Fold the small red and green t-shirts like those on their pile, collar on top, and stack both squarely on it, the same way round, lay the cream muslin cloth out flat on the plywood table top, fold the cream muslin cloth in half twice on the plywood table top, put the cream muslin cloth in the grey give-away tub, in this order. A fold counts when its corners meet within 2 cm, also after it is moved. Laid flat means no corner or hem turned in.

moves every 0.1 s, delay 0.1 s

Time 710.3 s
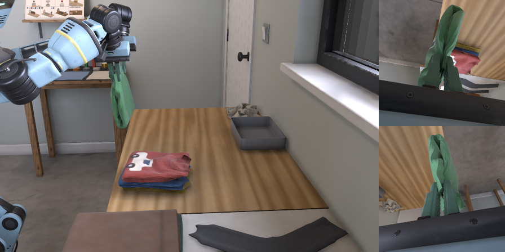C522 R440579550501593536400504495007e384566492 L439581582505593465600497505008e376562637

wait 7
B500499500
B500495499
B500488497
L500500498500500501500 B500482495
B500476493
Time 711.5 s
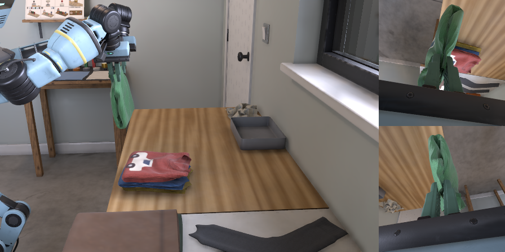C522 R440579546502593536400504495007e384566487 L439582579504593464600497505008e377562632

R500500498 B499472492
B499468492
B499466491
B499465491
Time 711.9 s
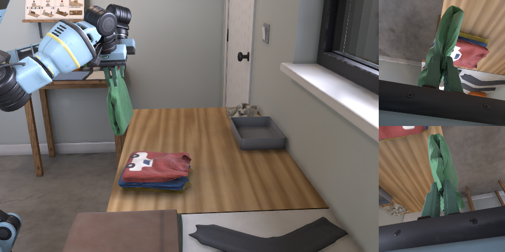C522 R440579529503593536400504498007e382566471 L440581562503593464600497502008e379562616

B499465491
B500467491
B500470492
B499473493
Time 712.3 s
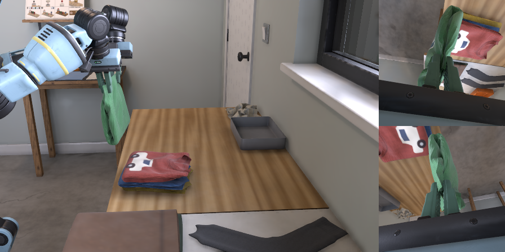C522 R440579510504593536400504501007e380566454 L440581542502593464600497500008e381562599

B499477494
B500483495
B500489497
hold
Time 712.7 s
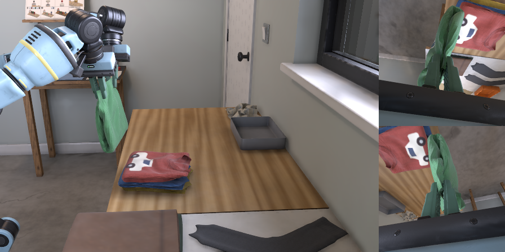C522 R439579498504593536400504502007e379566444 L440581530502593465600497498008e382562589

hold
hold
hold
hold
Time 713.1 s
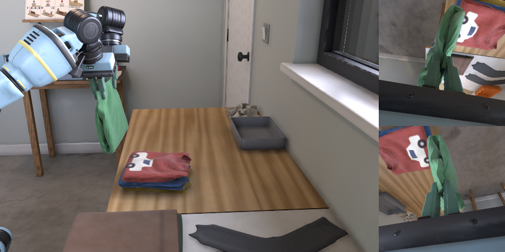C522 R439579498504593536400504502007e379566445 L440581531502593464600497498008e382562590

hold
hold
R499500501 L499500501
R498500500 L498500500 B502500500
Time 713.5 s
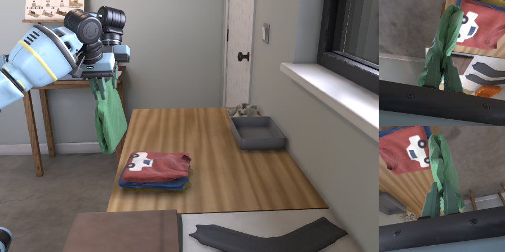C522 R439579498504593536400504502007e379566444 L440582530502593464600497498008e382562590

R497500500 L497500500 B503500500
R497500500 L497500500 B503500500
R496500500 L496500501 B504500500
R494499500 L494499501 B505500500
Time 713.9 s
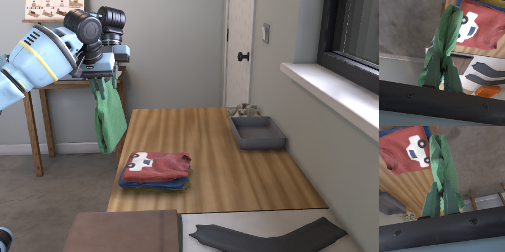C522 R439579498504593536400503502007e380566443 L440582530502593464600498498008e383563591

R495500500 L494500500 B506500500
R494501500 L494501500 B507500500
R493500500 L493500501 B507500500
R492500501 L492500501 B508500500
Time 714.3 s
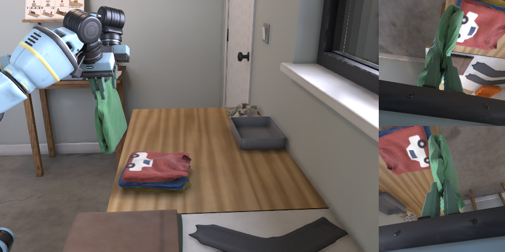C522 R439579498504593536400504502007e383568440 L440582530502593464600497498008e386564594

R491500501 L491500501 B509500500
R490500500 L490500501 B510499500
R490500500 L490500500 B510499500
R489500500 L489500500 B511500500
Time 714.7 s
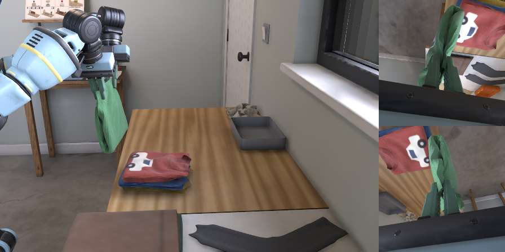C522 R439579498504593536400504502007e386569437 L440582530502593464600497498008e389565597

R488500500 L488500501 B512500500
R488500501 L488500502 B512500500
R487500501 L487500501 B513500500
R486500500 L486500501 B514499500
